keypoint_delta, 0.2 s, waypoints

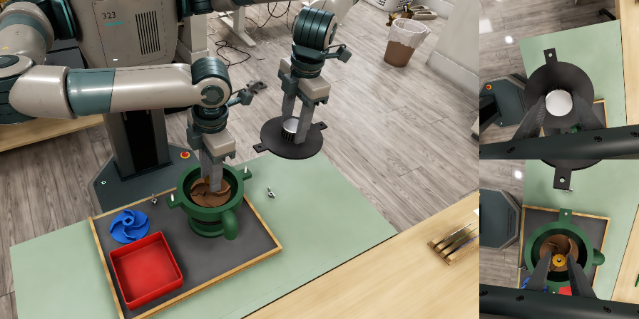R -35 616 532, 0 100 0, 49 0 -87, 35. L 157 567 658, 0 100 0, 45 0 -90, 54. Base. Camera 781, 4 72 70, 100 -5 0

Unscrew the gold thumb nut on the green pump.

R500500500532500507466500494 L500499500496501509504501491 B500500500
